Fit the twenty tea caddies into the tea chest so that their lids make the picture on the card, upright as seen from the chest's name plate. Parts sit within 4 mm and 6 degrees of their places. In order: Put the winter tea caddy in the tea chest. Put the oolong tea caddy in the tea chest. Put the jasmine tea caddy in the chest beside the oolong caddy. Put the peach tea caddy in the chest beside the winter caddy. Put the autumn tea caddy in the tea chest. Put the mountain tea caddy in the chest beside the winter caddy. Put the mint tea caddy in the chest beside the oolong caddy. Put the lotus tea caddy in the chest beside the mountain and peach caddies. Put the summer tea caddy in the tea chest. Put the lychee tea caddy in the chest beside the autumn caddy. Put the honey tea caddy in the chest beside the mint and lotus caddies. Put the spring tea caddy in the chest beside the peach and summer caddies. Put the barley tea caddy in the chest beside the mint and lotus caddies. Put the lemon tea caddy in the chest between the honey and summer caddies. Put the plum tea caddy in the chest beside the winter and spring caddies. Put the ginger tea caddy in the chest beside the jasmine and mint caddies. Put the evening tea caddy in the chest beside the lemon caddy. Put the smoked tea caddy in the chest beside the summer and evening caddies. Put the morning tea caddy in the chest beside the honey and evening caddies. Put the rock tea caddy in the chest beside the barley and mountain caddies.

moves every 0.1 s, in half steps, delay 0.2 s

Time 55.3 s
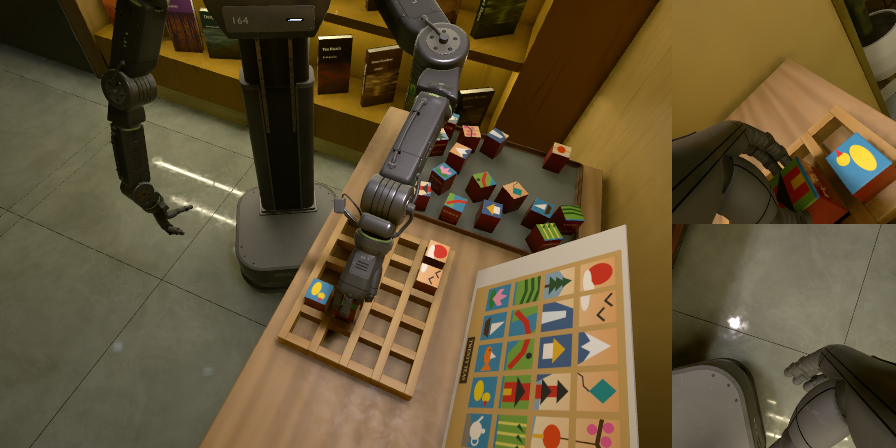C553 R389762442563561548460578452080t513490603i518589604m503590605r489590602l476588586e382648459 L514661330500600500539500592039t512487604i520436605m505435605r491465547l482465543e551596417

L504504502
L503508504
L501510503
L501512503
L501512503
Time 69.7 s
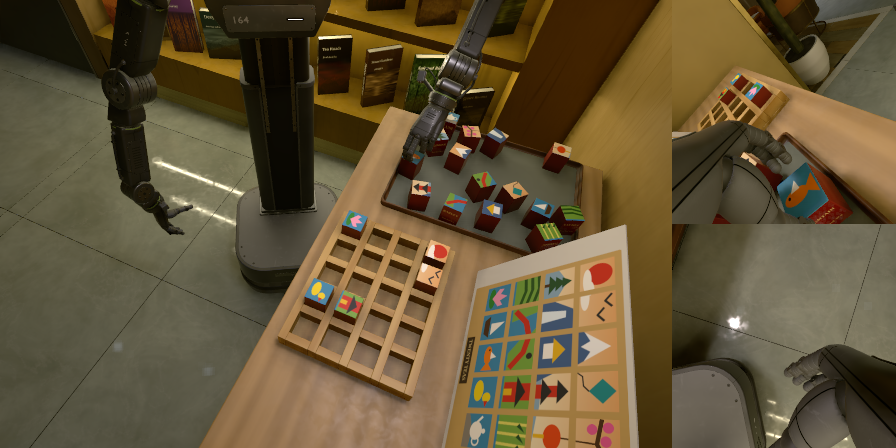C553 R389762443563561548460578452080t513490603i518589604m503590605r489590602l476588586e382648459 L557666431500600500559500581051t513493604i520429606m505429605r492466555l482467550e595580505

hold
hold
hold
Lt500497500i500502500m500503500
Lt500495500i500504500m500505500
Lt500495500i500504500m500505500
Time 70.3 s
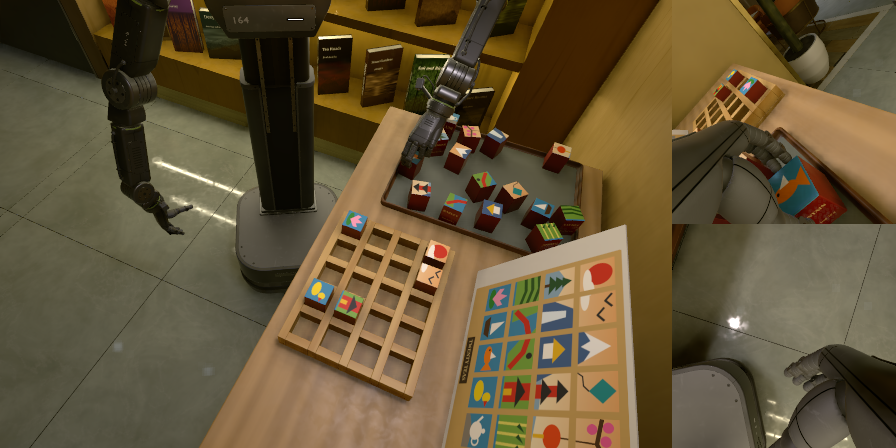C553 R389762442563561548460578452080t513490603i518589604m503590605r489590602l476588586e382648459 L557670431500600500559500581051t513493604i520429606m505429605r492466555l482467550e595581502

Lt500495500i500505500m500505500
Lt500496500i500505500
L499494502i499502499m500502499
L499476502t501489498i499504499m500505498r500500498l500500499
L499452502t501482497i499507499m500508498l501500498
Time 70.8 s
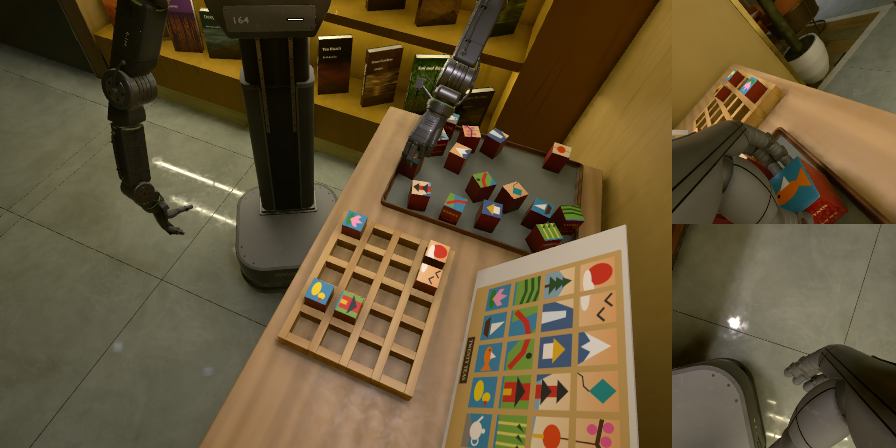C553 R389762442563561548460578452080t513490603i518589604m503590605r489590602l476588586e382648459 L557670431500600500559500581041t513489605i520435606m505435606r492466555l482467550e595581502

L496422498500498500500t501482497m500508498r500500497
L492402493500494500500t501482497i499510499m500510498l501499498
L481410476500484500500r500500498l501500498
L467434455500470500500r500500498l500500498
L451466426501452498500r500500498l500500498
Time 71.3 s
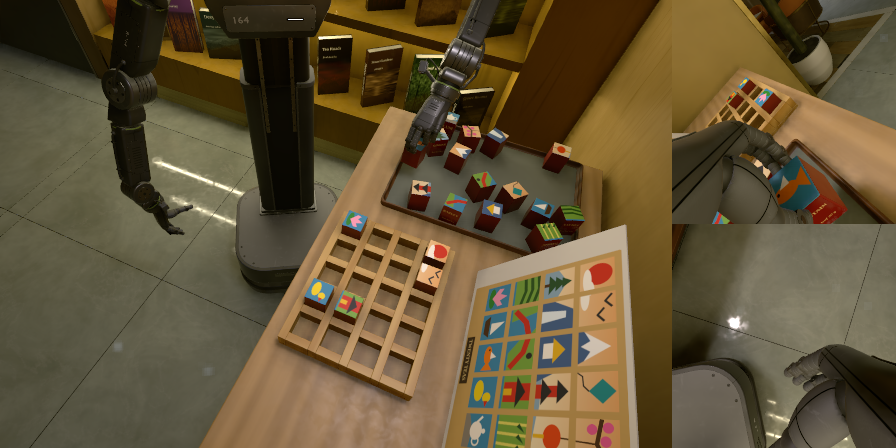C553 R389762442563561548460578452080t513490603i518589604m503590605r489590602l476588586e382648459 L556656430500600500557500582039t513487604i520435605m505435605r492466552l483466547e594578508

L438486400501438498500
L428496381498424499500t500481496r500500498l500500498
L419496368496416500500
L415496363496412500500e471536268
L410496363496412500500t501481496r500499498l500499499e439532264
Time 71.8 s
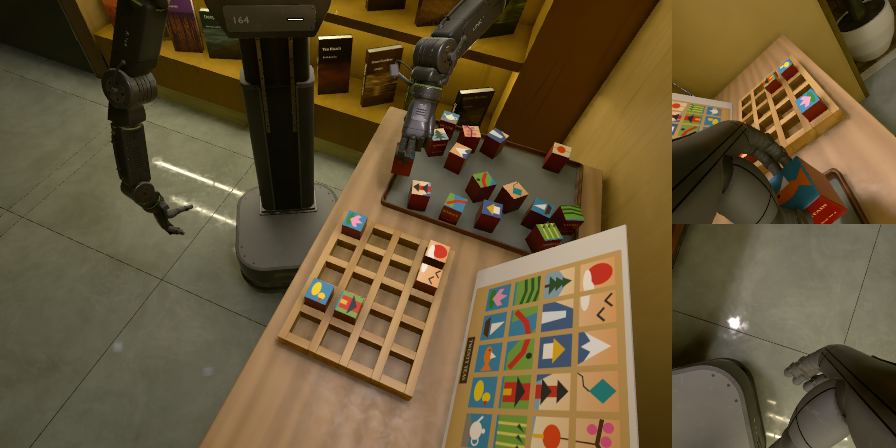C553 R389762442563561548460578452080t513490603i518589604m503590605r489590602l476588586e382648459 L545651412501600502519498598039t513487604i520435605m505435605r492466550l482467544e597583492

L409498365498412499500e404508266
L406500367498412499500e367456271
L410500367499412497500e331408291
L415496368497412496500e305396322
L422494371497414496500e298424364
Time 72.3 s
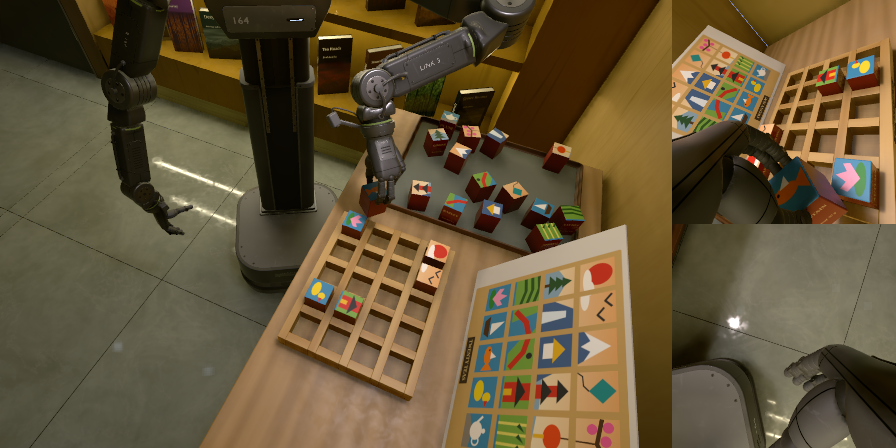C553 R389762442563561548460578452080t513490603i518589604m503590605r489590602l476588586e382648459 L525651382499600502455498589039t512487604i520435605m505435605r492465548l482466543e583587442

L426496380497420496500e303458402
L437518402498434499500e329504433
L451542423498450499500e362540457
L470556454497468501500e406556476
L485556478
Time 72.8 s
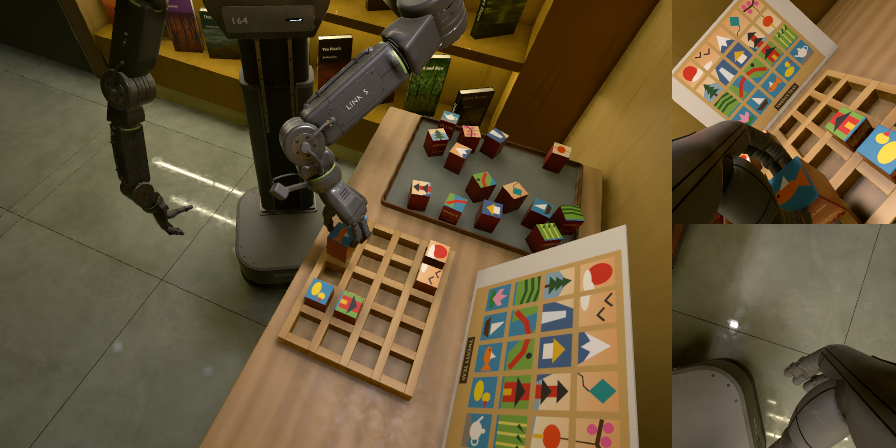C553 R389762442563561548460578452080t513490603i518589604m503590605r489590602l476588586e382648459 L509652355501600501413500549039t512487604i520435605m505435605r492465548l482466543e543573413

L496540495499494502500
hold
hold
hold
L504500502
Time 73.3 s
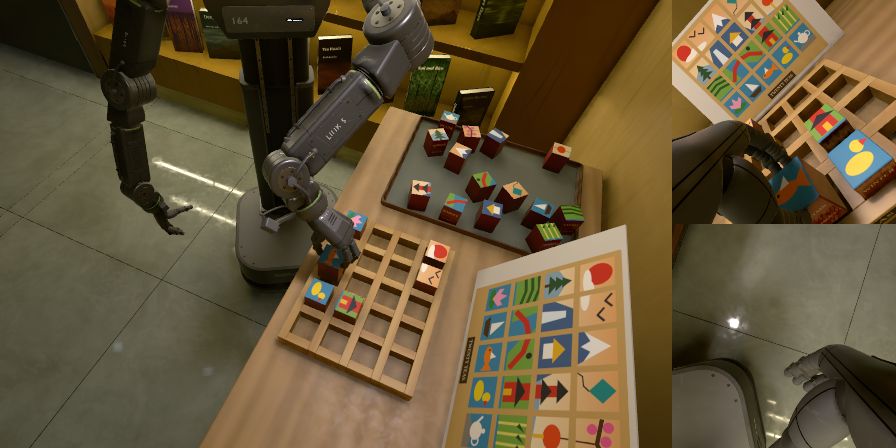C553 R389762442563561548460578452080t513490603i518589604m503590605r489590602l476588586e382648459 L506661351500600500408500540039t512487604i520435605m505435605r492465548l482466543e530581410

L504502500
L504502497
L503504499t502482497i500509499r500499499l500499500
L502506501
L501510503
L501512503
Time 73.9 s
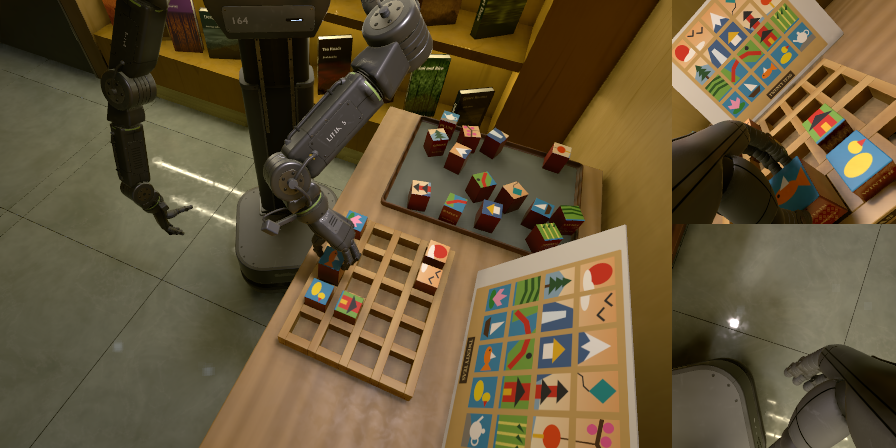C553 R389762442563561548460578452080t513490603i518589604m503590605r489590602l476588586e382648459 L506662350500600500408500540039t512487604i520435606m505435605r492465547l482465543e530582409

L501512503t501483497i499507499m499508498r499499500
L504512502t501484497
L503512504
L503512504
L501512503t501483497i500508499m500509498
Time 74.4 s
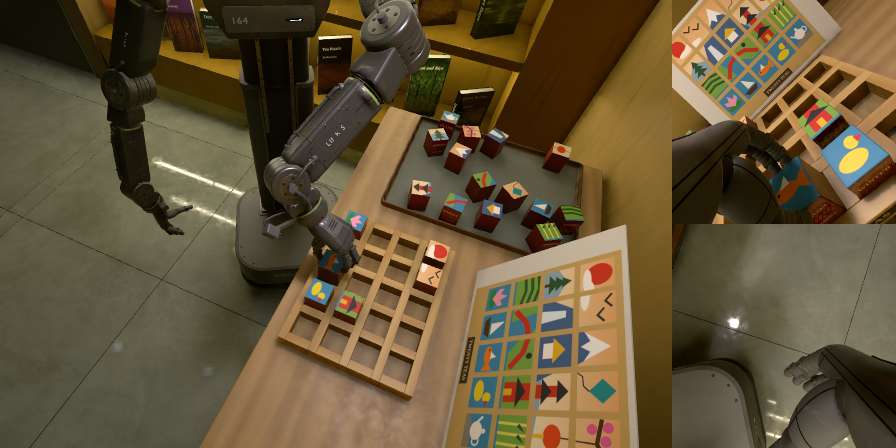C553 R389762442563561548460578452080t513490603i518589604m503590605r489590602l476588586e382648459 L506665350500600500408500540039t513487604i520435606m504435605r491464547l481465543e529585409

L502512501
L502512501t501482497
L501512503
L501512503
L501512503
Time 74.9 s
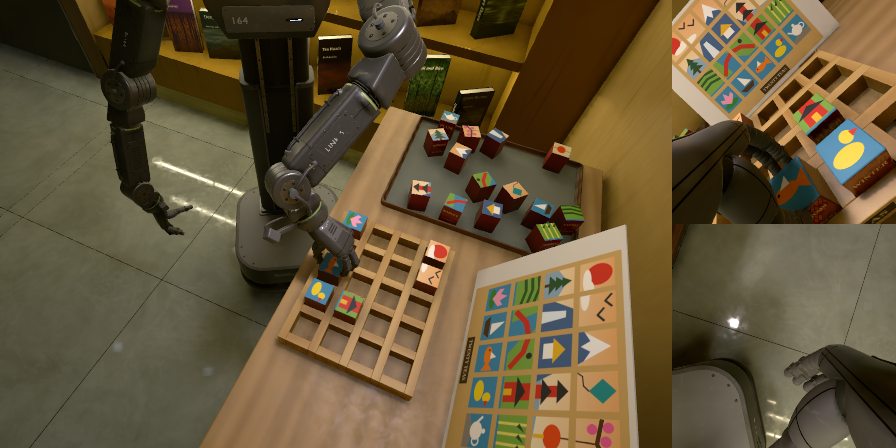C553 R389762442563561548460578452080t513490603i518589604m503590605r489590602l476588586e382648459 L506668350500600500408500540039t513487604i520435606m505435605r491464547l481465543e528586410

L503510504t501484497m500508498
L503506504
L501498503
L502498501
hold
hold
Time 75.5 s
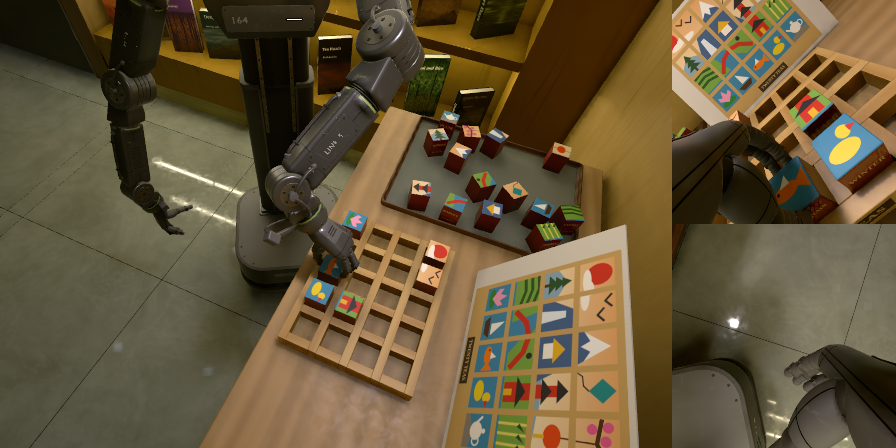C553 R389762442563561548460578452080t513490603i518589604m503590605r489590602l476588586e382648459 L506670350500600500408500540039t513487604i521435606m505435605r491464547l481465543e528588410

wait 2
L503498504t501488498i499506499m500506498
Lt500496500i500502500m500502500
L503496504t500501500i500499500m500499500
L501492503t500501500i500499500m500499500
L501476503t500501500i500498500m500498500
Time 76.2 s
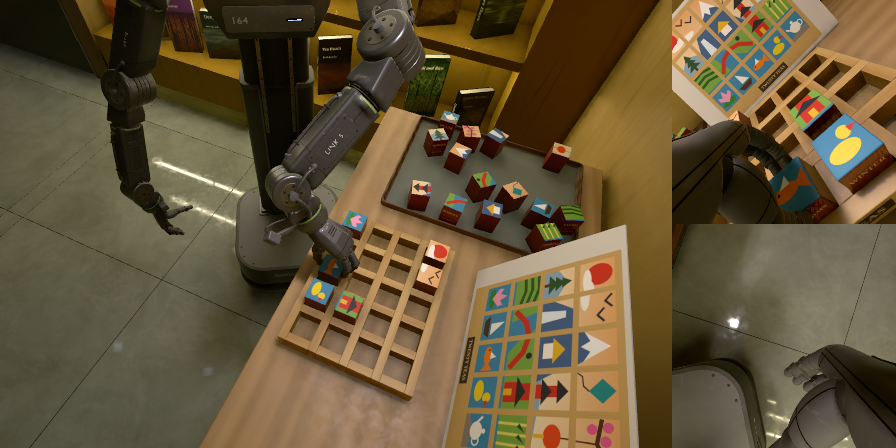C553 R389762442563561548460578452080t513490603i518589604m503590605r489590602l476588586e382648459 L506670350500600500408500540041t513488605i520435606m505435606r491464547l481465543e528588410

L503460504t500502500i500497500m500498500
L509446509500504500500t500505500i500495500m500495500r500501501l500501501
L518444517500508500500t500503500r500500503e530444503
L538458534500518500500r500501504l500501502e550434509
L561478556500528500500r501503504l501501505e575430520
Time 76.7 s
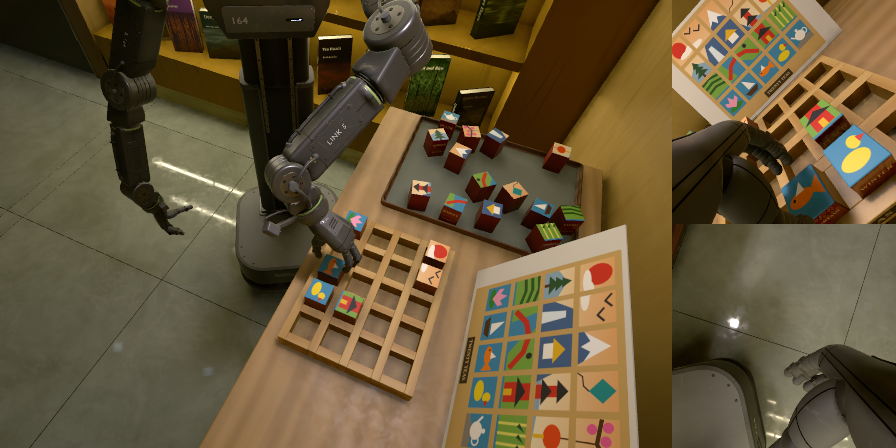C553 R389762442563561548460578452080t513490603i518589604m503590605r489590602l476588586e382648459 L507663351500600500409500541049t512492605i520430606m505430606r491464548l481465544e530584410

L586494581501542498500r501502503l501501504e614446537
L606498598500552500500r500501503
L616500608502558501500l500500501
L618500614502560501500r500500502l500500501e673498609
L615500615502560501500l500500501e680534643
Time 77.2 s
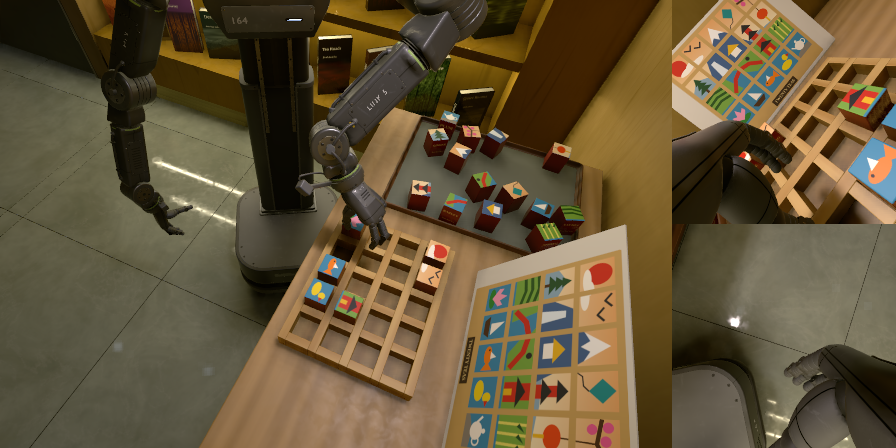C553 R389762442563561548461579452080t513490603i518589604m503590605r489590602l476588586e382648459 L523659365501600499423501564051t512493605i520429606m505429606r492467553l482467548e550571415

L614500614502560501500r500500501e676560679
L616500613502560501500l500501501e652568712
L617500611500560500500e616568735
L617500611498560499500e578556747
L619500612498558499500
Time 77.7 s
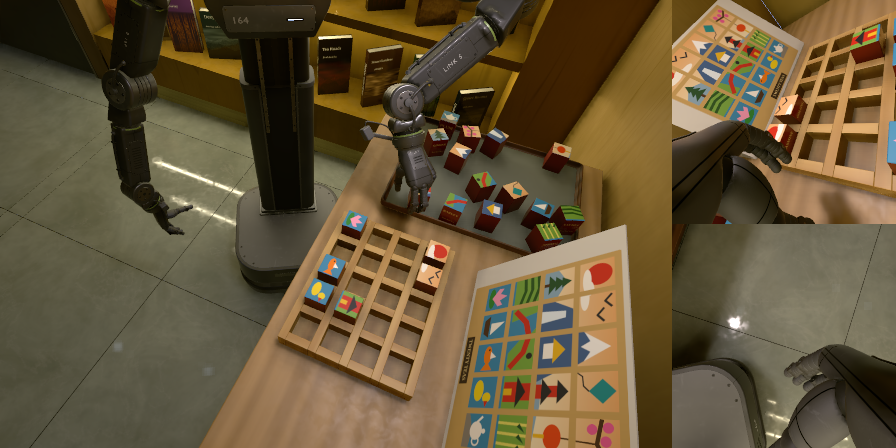C553 R389762442563561548460578452080t513490603i518589604m503590605r489590602l476588586e382648459 L548659389499600501460499592051t512493605i520429606m505429606r492467555l482467550e587576448

L619500612501558498500
L618500609501558498500e488506687
Re500500500 L611498606500558500500e477484644
L606498598498554499500e478468604
L606496594499552497500
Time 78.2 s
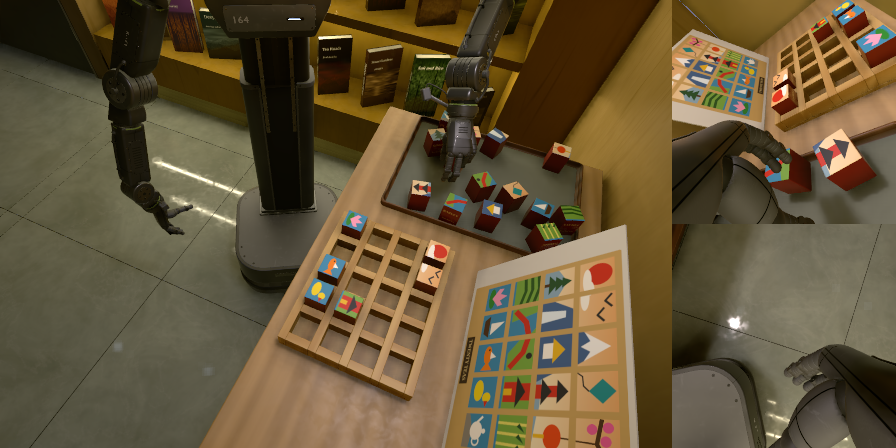C553 R389762442563561548460578452080t513490603i518589604m503590605r489590602l476588586e382648459 L573659413500600501504499600051t512493605i520429606m505429606r492467555l482468550e596585498

L606496594499552497500
L606498598500556500500
L606498603499560502500
L602500601499560502500
L594508592499554502500
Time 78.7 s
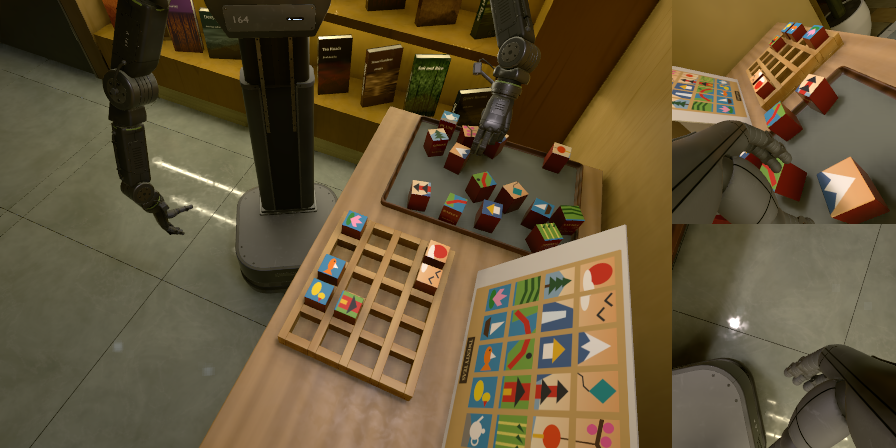C553 R389762442563561548460578452080t513490603i518589604m503590605r489590602l476588586e382648459 L597659435501600501542499591051t512493605i520429606m505429606r492467555l482468550e590581517

L575518575500544500500
L551526553502530501500
L529526531503520499500
L513516514
hold
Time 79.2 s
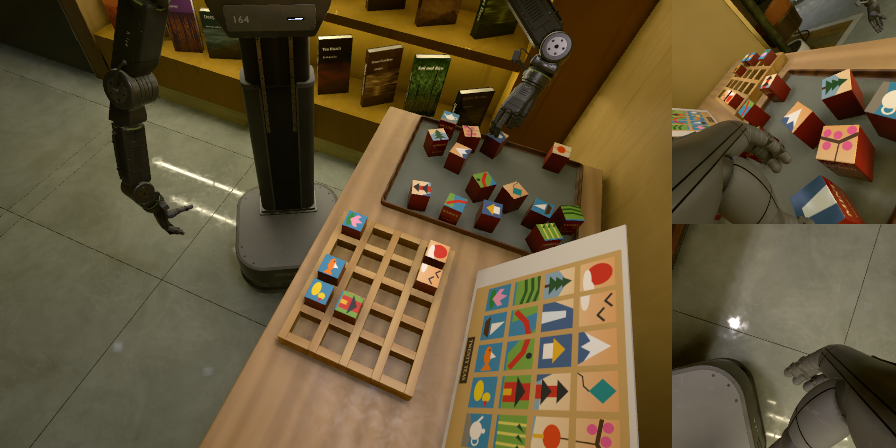C553 R389762443563561548460578452080t513490603i518589604m503590605r489590602l476588586e382648459 L615662452500600499569501572051t512493605i520429606m505429606r492467555l482468550e590586518

hold
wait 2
L497500501
L496500500
hold
L496498500
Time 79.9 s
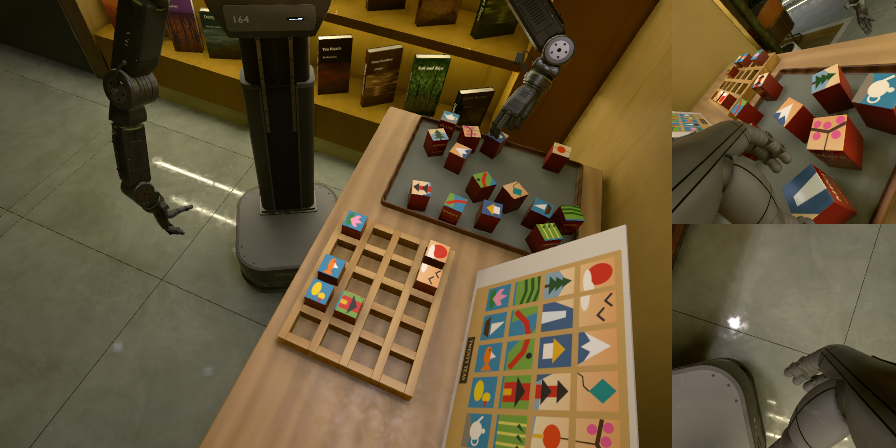C553 R389762443563561548460578452080t513490603i518589604m503590605r489590602l476588586e382648459 L616664453500600500571500570051t512493605i520429606m505429606r492467555l482468550e591587516

hold
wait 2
L498508504
L500520504
L500530504
L499534502
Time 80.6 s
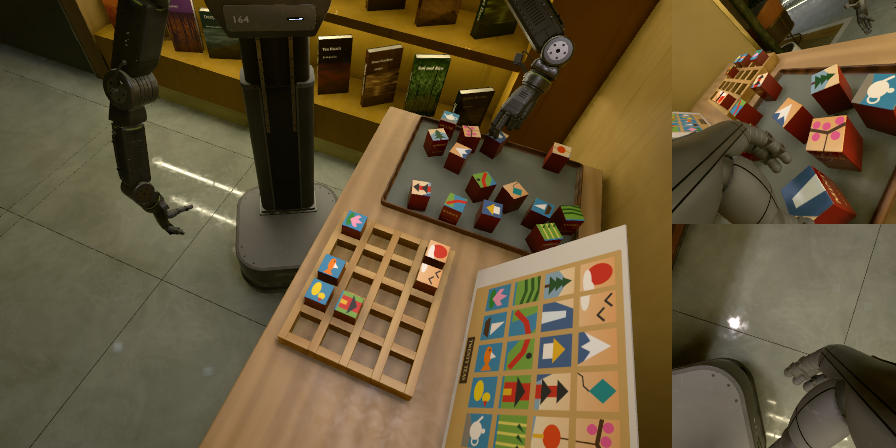C553 R389762443563561548460578452080t513490603i518589604m503590605r489590602l476588586e382648459 L615665453500600500571500570051t512493605i520429606m505429606r492467555l482468550e591587516

L499526502
L497514501500500500500
L499502502
hold
hold
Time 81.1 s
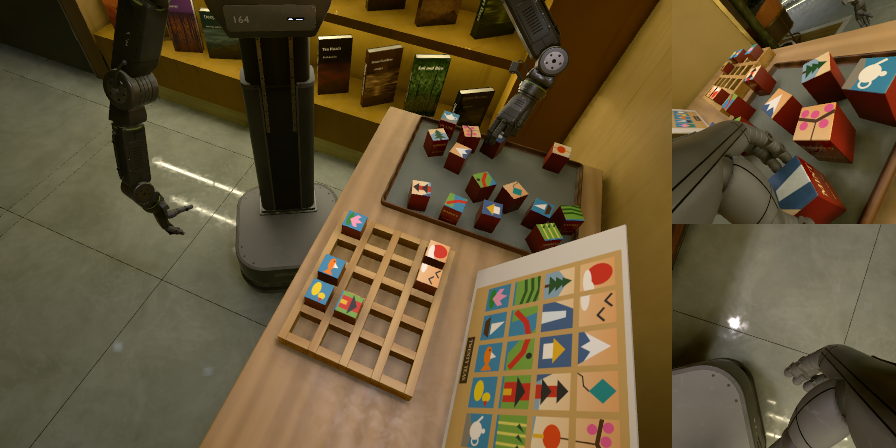C553 R389762442563561548460578452080t513490603i518589604m503590605r489590602l476588586e382648459 L615670453500600500571500570051t512493605i520429606m505429606r492467555l482468550e592588513

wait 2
Lt500495500i499504500m500505500
hold
L497498501i500504500m500505500
Lt500496500i500505500m500505500
Lt500500499i500500499m500501500
L497494501t500493499i500502499m500503499r500499500l501499499
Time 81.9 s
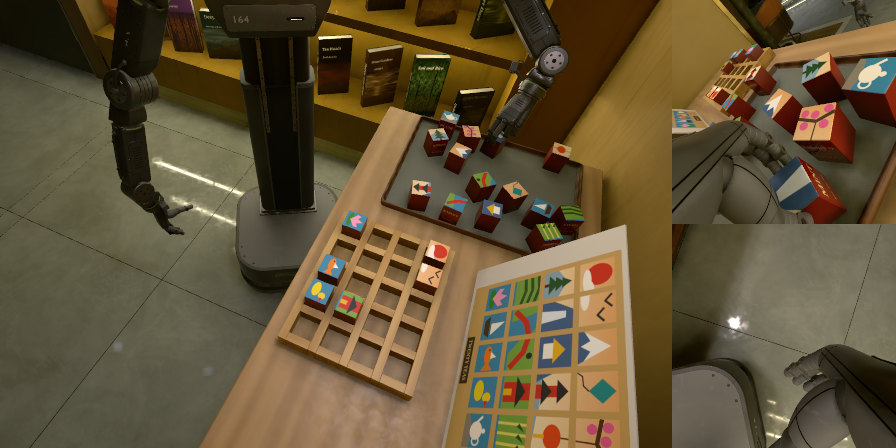C553 R389762443563561548460578452080t513490603i518589604m503590605r489590602l476588586e382648459 L616670453500600500571500570043t513489605i520432606m505433606r492467555l482468550e592588513

L497476501t501486498i500505499m500506498r500500498l501500498
L499452502t501482497i499508499m500508497l501500498
L499420502r500500498l501500498e485492535
L496402498t501482497i499510499m500510498r500500498l501500498
L488410489r500500498l500500498
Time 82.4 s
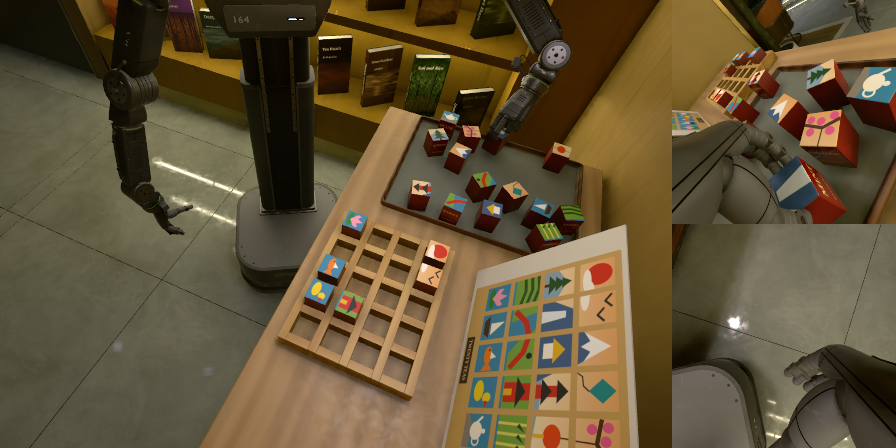C553 R389762442563561548460578452080t513490603i518589604m503590605r489590602l476588586e382648459 L616665453500600500571500570039t513486604i520434605m505435605r492467553l483467548e591587515

L478434474500498500500r500500498l500500498
L458464448500494500500r500500498l500500498
L441484420500490500500
L422496396500488500500i499508499r500499498l500499498
L409498383499488502500
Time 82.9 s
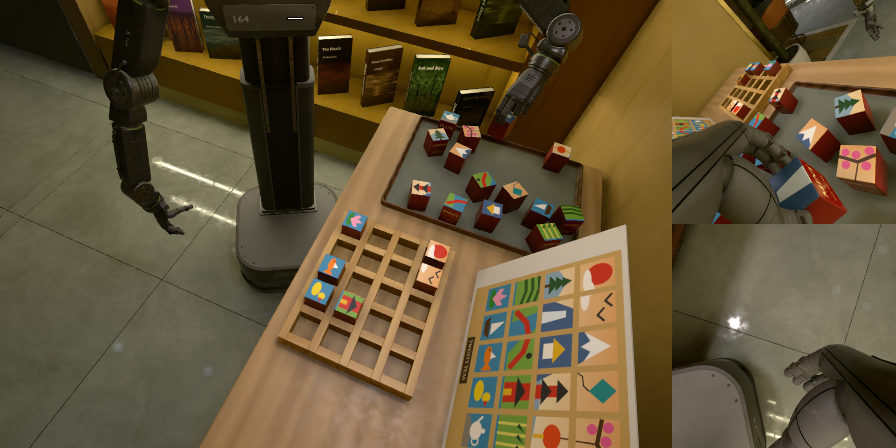C553 R389762443563561548460578452080t513490603i518589604m503590605r489590602l476588586e383648459 L611650447501600500570499572039t513487604i520435605m505435605r492467550l482467545e589585520

L404498375499486502500
L400498373499486502500
L400498373497486501500r500499499l500499499
L400498373497486501500
L400498373498486499500
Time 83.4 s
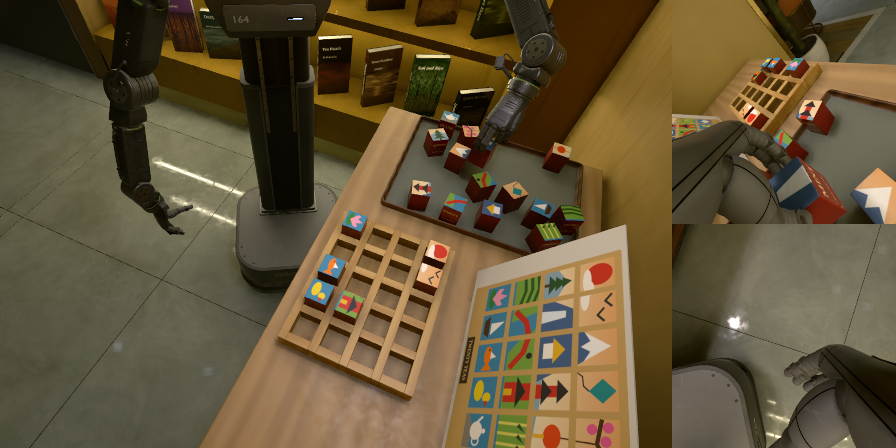C553 R389762442563561548460578452080t513490603i518589604m503590605r489590602l476588586e383648459 L592650421500600501562499578039t513487604i520435605m505435605r492466549l482466544e594583508

L400498373498486499500
L399498371498486499500i500509499r499499499
L401498372497484501500
L401498372497484501500e482500361
L400498373497486501500e469496360
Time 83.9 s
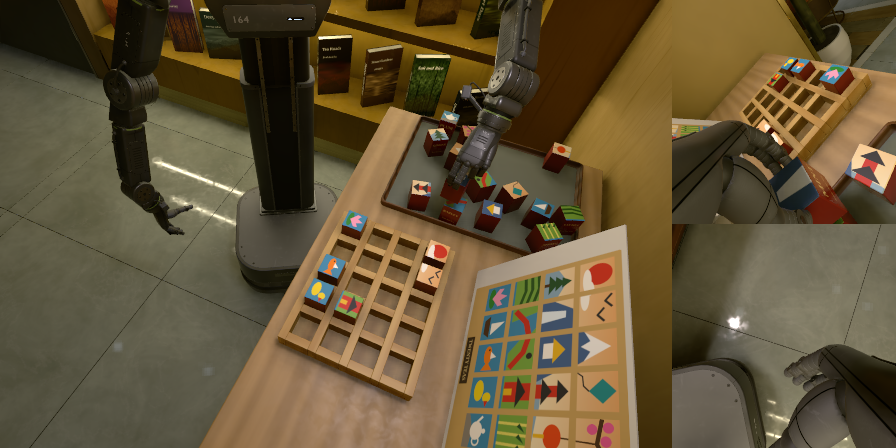C553 R389762442563561548460578452080t513490603i518589604m503590605r489590602l476588586e383648459 L571650393500600501554499584039t513487604i520435605m506435605r492465547l482465543e597583484

L403496373498486499500
L404496375498486499500
L412498384498486499500
L422504401498488499500
L443524428496492498500
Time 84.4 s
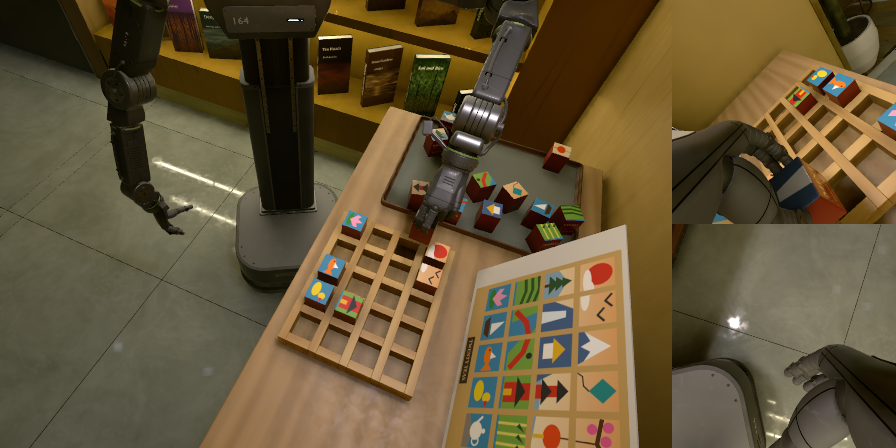C553 R389762442563561548460578452080t513490603i518589604m503590605r489590602l476588586e381648459 L550650365500600501544499590039t513487604i520435605m506435605r491464547l482465543e590583453

L464544453496494498500
L483556477e471524466
L496554491e481522481
L500536500e490514490
Le494508494
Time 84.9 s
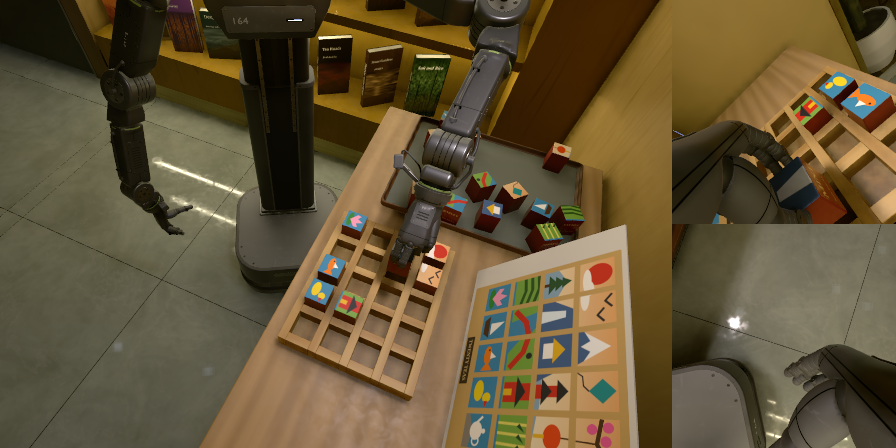C553 R389762442563561548460578452080t513490603i518589604m503590605r489590602l476588586e381648459 L540659352500600500540500592039t513487604i520435605m506435605r491464547l482465543e579587436

Re504500497
L501500503
hold
hold
hold
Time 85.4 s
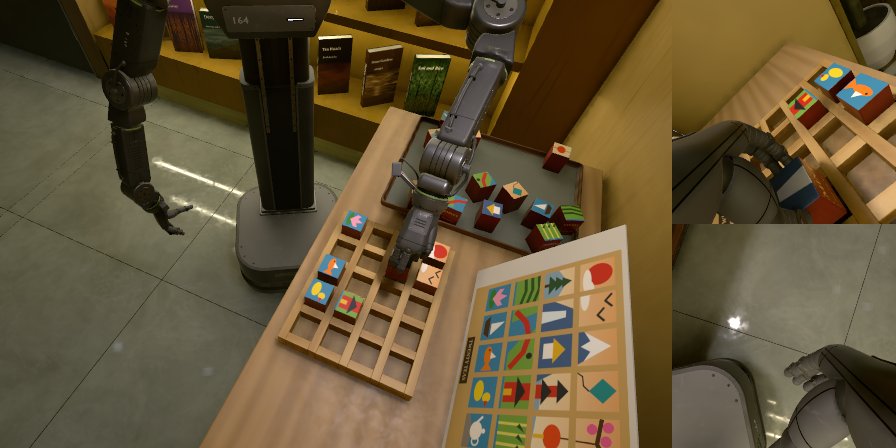C553 R389762442563561548460578452080t513490603i518589604m503590605r489590602l476588586e382648459 L540661352500600500540500592039t513487604i520435605m506435605r491464547l482465543e578588436

hold
hold
L503496504
Lt502481497
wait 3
L499500502501500503500t502483497m499509498
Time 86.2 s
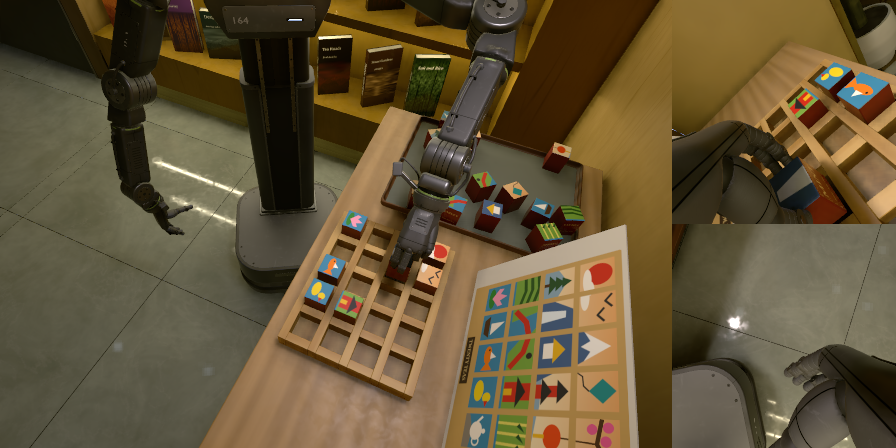C553 R389762442563561548460578452080t513490603i518589604m503590605r489590602l476588586e382648459 L541661352500600500540500592039t513487605i520435605m506435605r491464547l482465543e578588436

L498502504502500505500i499508499
L498504504t502484497m499508498
L499506502t501484497m500508498
L501508503
L501510503
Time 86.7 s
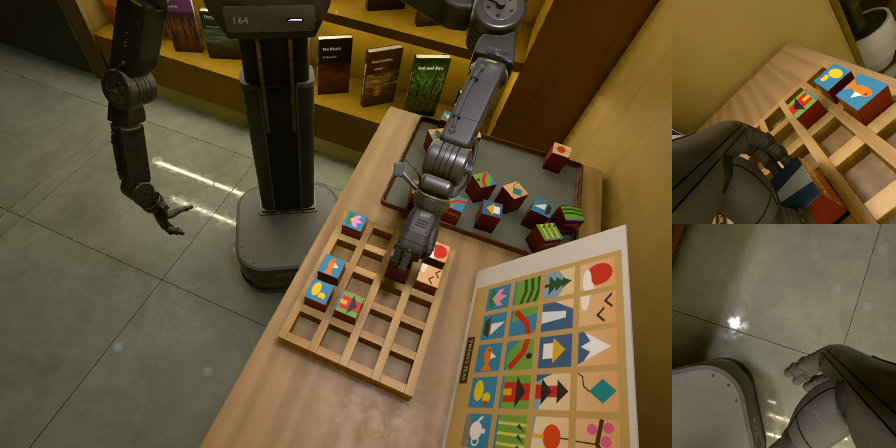C553 R389762442563561548460578452080t513490603i518589604m503590605r489590602l476588586e382648459 L540662352498600501540500592039t514487605i520435605m505435605r491464547l482465543e578589436

L501512503
L499512502t500483497
L499512502
L499512502
L499512502
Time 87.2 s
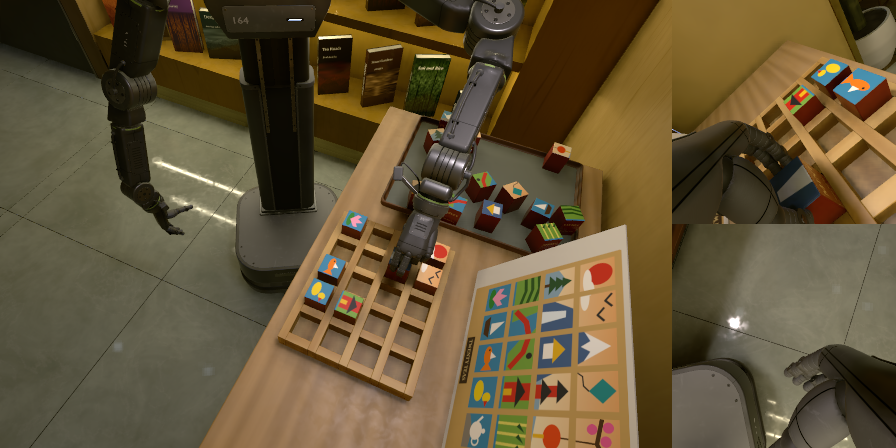C553 R389762442563561548460578452080t513490603i518589604m503590605r489590602l476588586e382648459 L541665352498600501540500592039t513487605i520435605m505435605r491464547l482465543e578590436

L498512504
L498512504
L501512503
L501512503
L501512503
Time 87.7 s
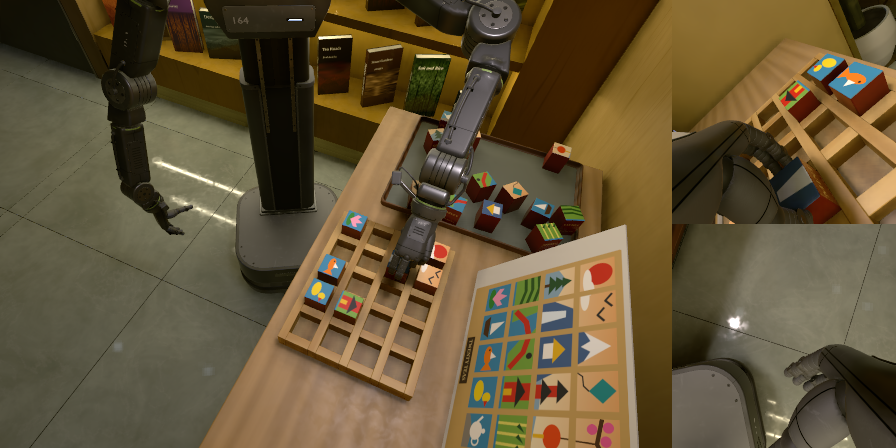C553 R389762442563561548460578452080t513490603i518589604m503590605r489590602l476588586e382648459 L540668352498600501540500592039t513487605i520435605m505435605r491464547l482465543e577592435

L499510502
hold
hold
hold
Lt501487498i499506499m500506499
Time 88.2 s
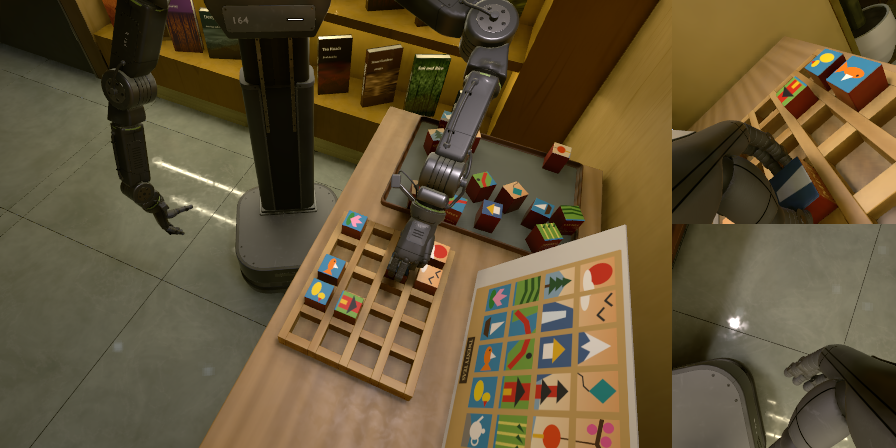C553 R389762443563561548460578452080t513490603i518589604m503590605r489590602l476588586e382648459 L540670352498600500540500592039t513487605i520435605m505435605r491464547l482465543e577593435

L501500503t500495500i500502500m500502500
Lt500501500i500499500m500499500
L501496503t500501500i500499500m500499500
L500480504t500501500i500498500m500498500
L500460504t500502500i500498500m500498500e509474505
L509444514498504499500t500505500i500495500m500495500r500500501l500500501
L522442526499510497500t500504500i500496500r500500503l500500502
L546458550499520497500i500498500r500501503l500501503
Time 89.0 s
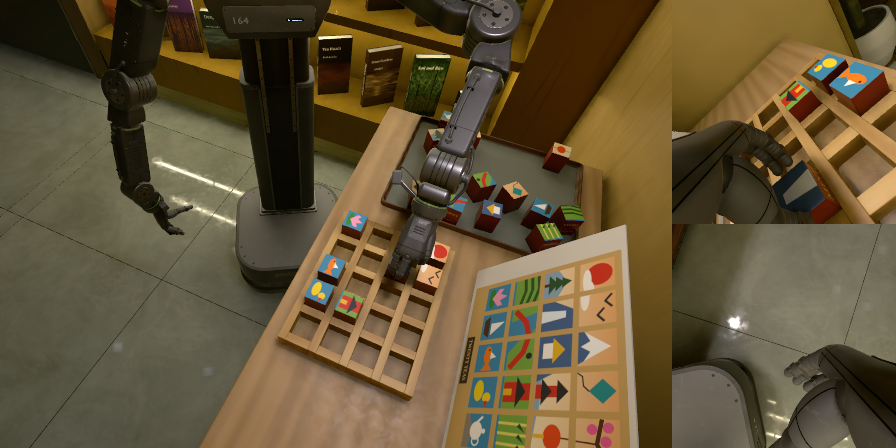C553 R389762442563561548460578452080t513490603i518589604m503590605r489590602l476588586e382648459 L541666353498600500540500592045t513490605i520432605m505432606r491464547l482465543e577592436

L566478572501528498500r500502505l501502505
L587494595500538500500r500501504l500501503
L600498609500544500500l500500502
L609500618500546500500r500500502l500500501
L611500619500548500500t500499500l501500501
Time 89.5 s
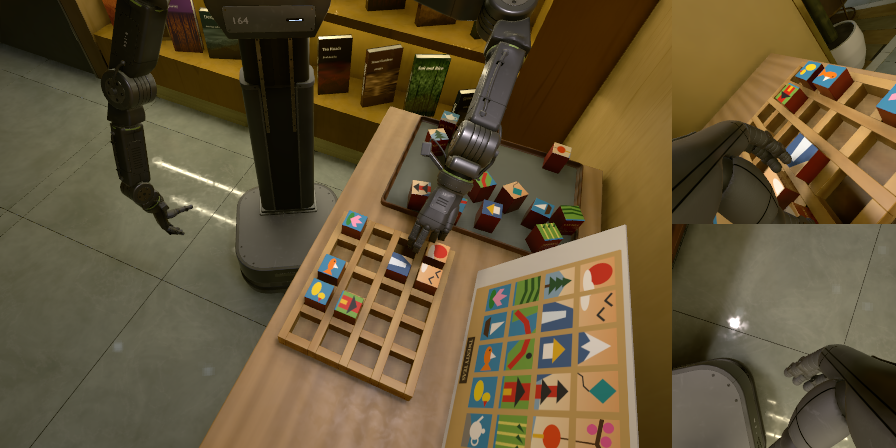C553 R389762442563561548460578452080t513490603i518589604m503590605r489590602l476588586e382648459 L553659366500600500556500583052t513493605i520429605m505428606r491466553l482467548e587588448

L611500619500548500500r500500502l501500501
L609500618502548501500l500500501
L609498618502548501500l500500501
L610500616502548501500
L601506607500544500500
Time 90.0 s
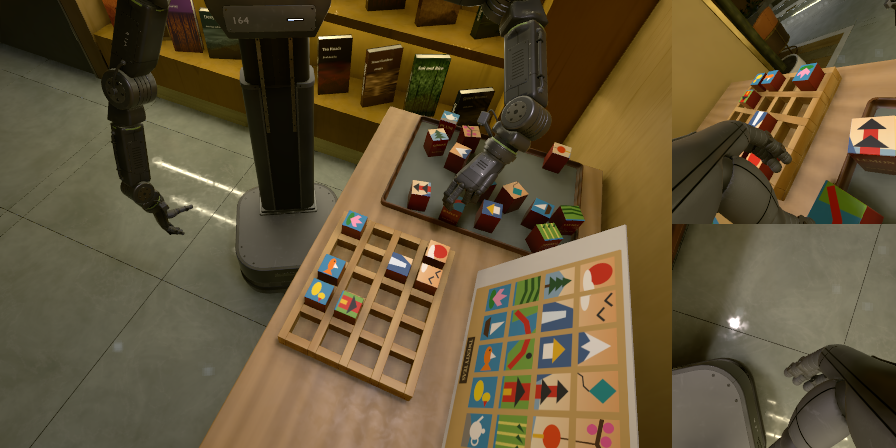C553 R389762442563561548460578452080t513490603i518589604m503590605r489590602l476588586e382648459 L577659391500600499581500558051t513492605i520429605m505428606r491466555l482467549e595589470

L587514595501538498500
L564524571503528499500
L542528548503518499500
L521522525
L508512511
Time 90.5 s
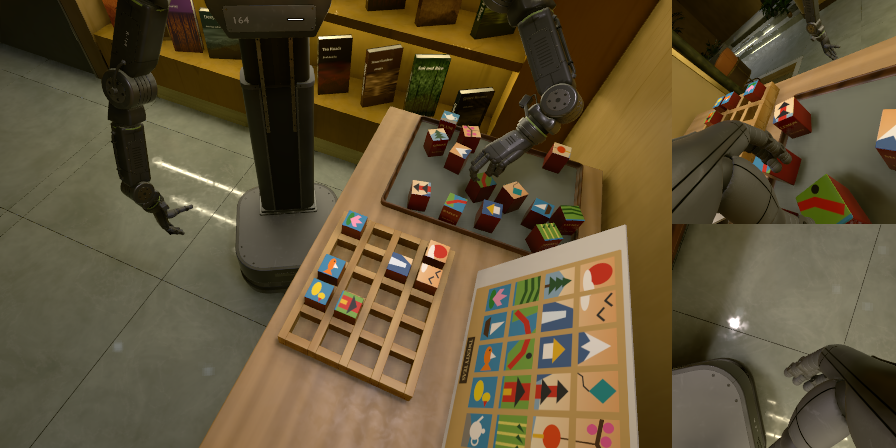C553 R389762443563561548460578452080t513490603i518589604m503590605r489590602l476588586e382648459 L596662412500600499594500533051t513492605i520429605m505428606r491466555l482467550e596587479

hold
hold
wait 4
L497498501
hold
hold
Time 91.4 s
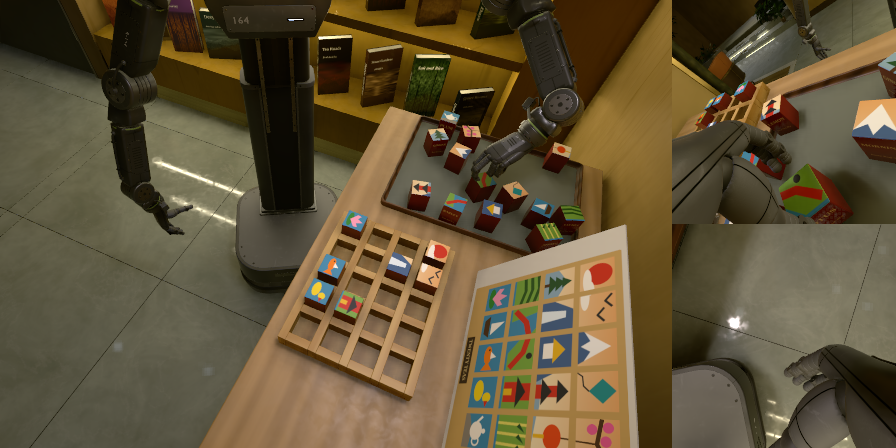C553 R389762442563561548460578452080t513490603i518589604m503590605r489590602l476588586e382648459 L598664413500600500595500531051t513492605i520429605m505428606r491466555l482467550e596588479

L497504501500502500500
L498514499
L498526499e498504483
L498532499
L497524501
L498512504498500499500
hold
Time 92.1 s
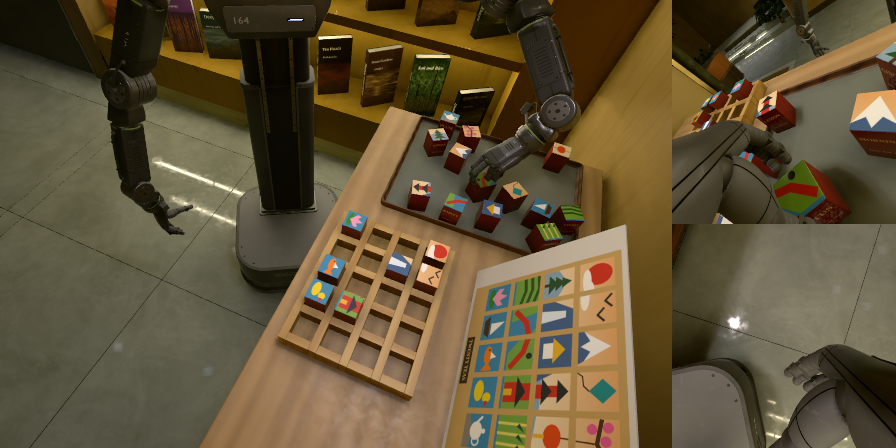C553 R389762442563561548460578452080t513490603i518589604m503590605r489590602l476588586e381648459 L598668413500600500595500530051t513492605i520429605m505428606r491466555l482467550e596589476

hold
hold
Lt500499500i500502500m500503500
Lt500496500i500505500m500505500
Lm500505500
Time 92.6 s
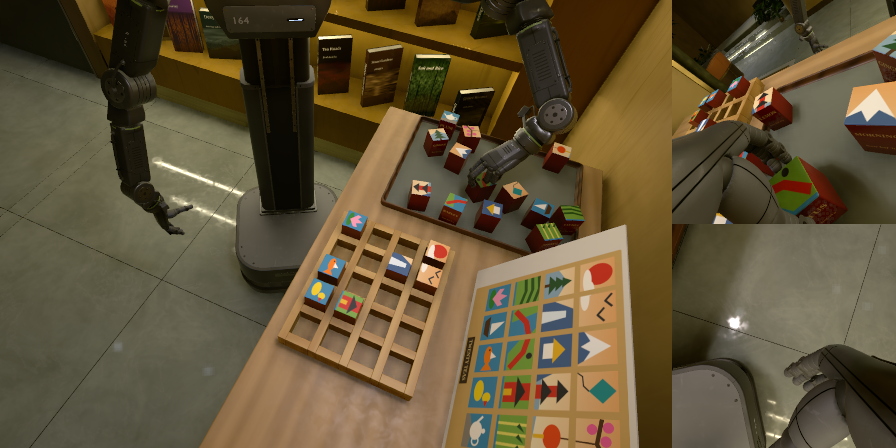C553 R389762443563561548460578452080t513490603i518589604m503590605r489590602l476588586e381648459 L598670413500600500595500530051t513492605i520429605m505428606r491466555l482467550e596590476

Lt500496500i500505500m500506500
Lt500496500i500504500
Lt500501500i500501500m500501500
Lt500493499i500502500m500503499r500500499
Lt501486498i499506499m500506498r500500497l500500498
Lt501481496i499508498m500509497l501500498
hold
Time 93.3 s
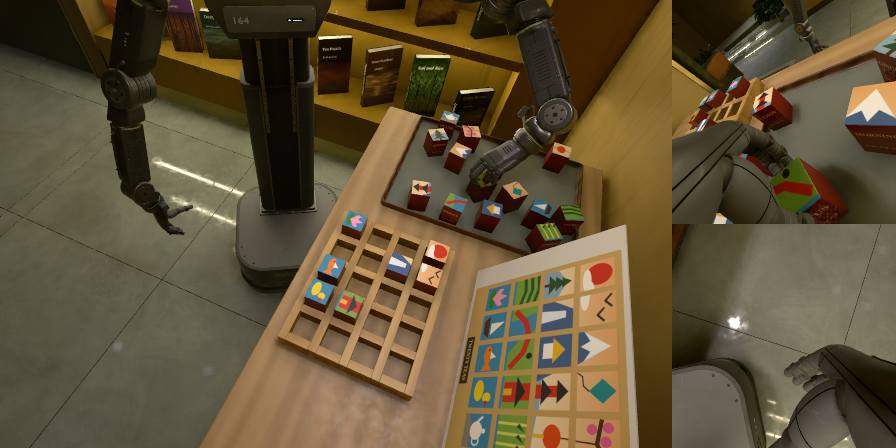C553 R389762442563561548460578452080t513490603i518589604m503590605r489590602l476588586e381648459 L598670413500600500595500530041t513488605i520435606m505435606r491466555l482467550e596590476

Lt501481496i499510498m499511497r500500498l501499498
Lr500500498
L497494501r500500498l500500498
L497474501r500500498l500500498
L497450501
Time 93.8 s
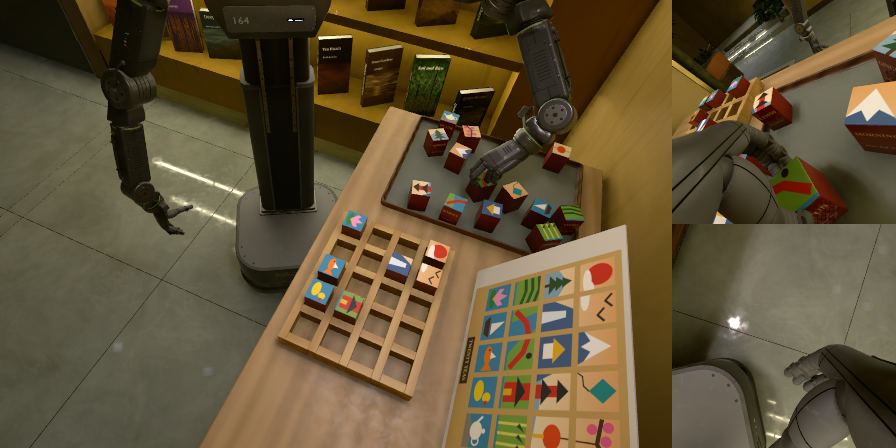C553 R389762442563561548460578452080t513490603i518589604m503590605r489590602l476588586e381648459 L598670413500600500595500530039t513487604i520436605m505436605r492466551l482466546e596590476

L496420498500498500500m500510498r500499498l500500498
L489402494500492500500
L473410479502476501500
L450434462502458501500t500481497m500510497r500499498l500499499
L427464438500434500500
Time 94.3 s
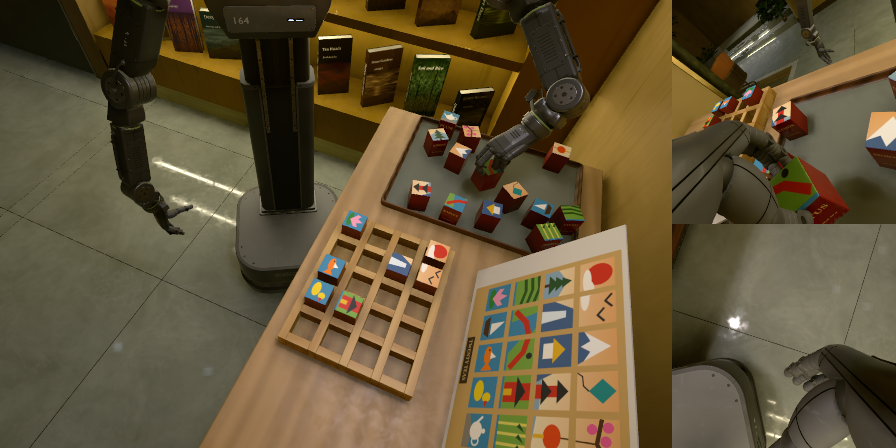C553 R389762442563561548460578452080t513490603i518589604m503590605r489590602l476588586e381648459 L597656412500600500595500532039t513487604i520436605m505436606r492465549l482466544e597586481

L409484421500418500500
L397494413498408499500
L394498411497406501500
L393498412497408501500
L393498412496410503500
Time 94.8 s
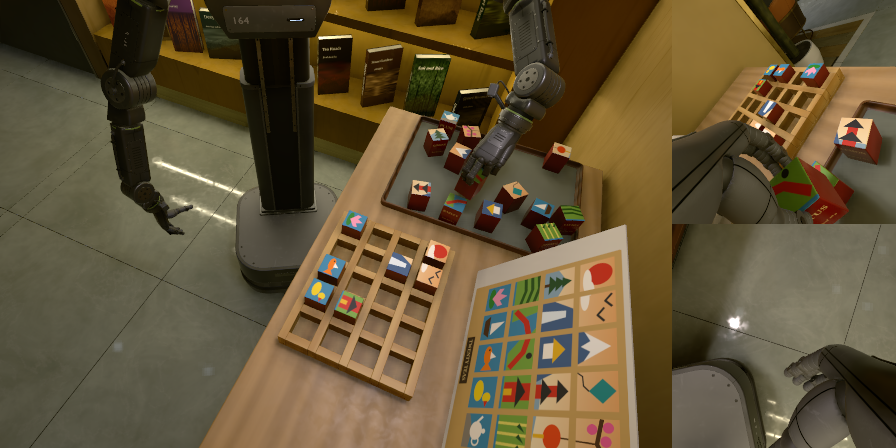C553 R389762442563561548460578452080t513490603i518589604m503590605r489590602l476588586e381648459 L580650397502600502564497577039t512488605i520436605m505436605r492464547l482465543e597584484

L391498412496410500500e483516402
L391496407496406500500e472520380
L390496404494402499500e450526353
L391496403494400499500e428532338
L389498403496400498500e403526330
